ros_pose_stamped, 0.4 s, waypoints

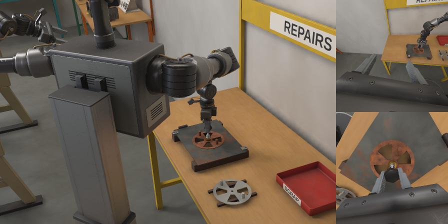R 570 -98 117, 0 0 -100, 96 28 0, 33. L 314 470 603, 77 -41 -49, -59 -75 -30, 83. Base. Camera -863 -826 1095, 73 49 -48, 51 -85 -9
right_pose: {position: {x: 0.5704, y: -0.0979, z: 0.1167}, orientation: {x: -0.598, y: -0.801, z: 0.000, w: 0.000}}
right_gripper: {position: 0.0331}
left_pose: {position: {x: 0.3140, y: 0.4698, z: 0.6033}, orientation: {x: 0.786, y: -0.354, z: 0.505, w: 0.035}}
left_gripper: {position: 0.0829}
base: {forward: 0.0000, left: 0.0000, turn_left: 0.000}

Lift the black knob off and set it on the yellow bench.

right_pose: {position: {x: 0.5532, y: -0.1665, z: 0.1267}, orientation: {x: -0.752, y: -0.659, z: 0.002, w: 0.002}}
right_gripper: {position: 0.0000}
left_pose: {position: {x: 0.3139, y: 0.4691, z: 0.6036}, orientation: {x: 0.786, y: -0.354, z: 0.505, w: 0.034}}
left_gripper: {position: 0.0519}
base: {forward: 0.0003, left: 0.0000, turn_left: -0.001}
